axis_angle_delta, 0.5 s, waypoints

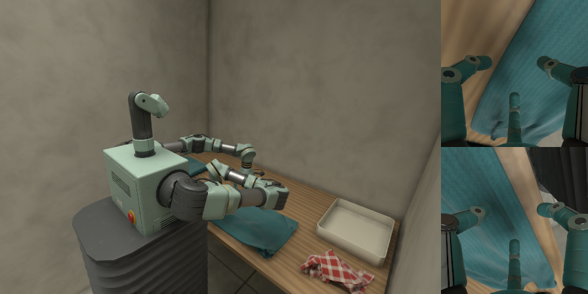R 332 -33 872, 2 0 -100, -56 83 -1, 70, tips 0 -43 146, 37 22 147, -37 22 147. L 592 -10 873, 0 -1 -100, -44 -90 1, 70, tips 0 43 147, 37 -22 147, -37 -22 147. Base. Camera -254 -624 1531, 67 65 -36, 70 -71 2

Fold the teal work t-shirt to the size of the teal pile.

right position: -0.6 1.0 -0.6; rotation: 0.01 0.19 -0.98 4.6; gripper: 7.1; thumb: 0.0 -0.1 0.0; index: 0.1 0.0 0.0; middle: 0.0 0.0 0.0
left position: 0.3 -1.4 -0.8; rotation: 0.17 0.01 -0.99 4.5; gripper: 7.1; thumb: 0.0 0.0 0.0; index: 0.0 -0.1 0.0; middle: -0.1 -0.1 0.0
base: 0.0 0.0 0.0
